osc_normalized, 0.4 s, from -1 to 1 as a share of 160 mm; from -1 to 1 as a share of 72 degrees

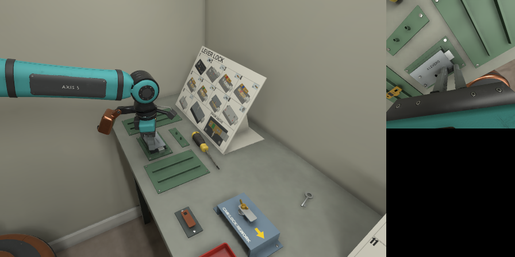R 657 -362 43, 1 0 -100, -78 -63 -1, 16. Camera 189 -865 574, 68 47 -57, 56 -83 -2

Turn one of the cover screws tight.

[0.005, 0.001, 0.002, -0.001, 0.006, 0.006, 1.00]
